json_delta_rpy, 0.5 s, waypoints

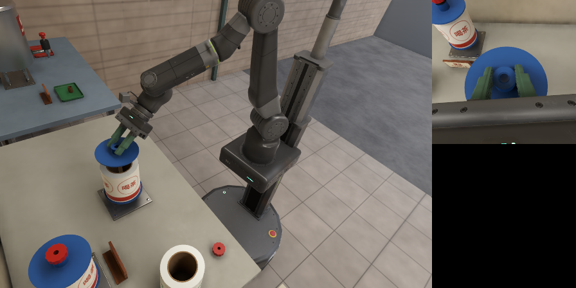R 599 -214 263, 77 3 -64, 4 -100 -1, 33. Base. Camera 858 360 855, -59 -44 -67, -69 71 14

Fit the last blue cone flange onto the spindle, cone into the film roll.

{"arm": {"position": {"x": 0.6, "y": -0.4, "z": -53.4}, "grip": 0.00}}
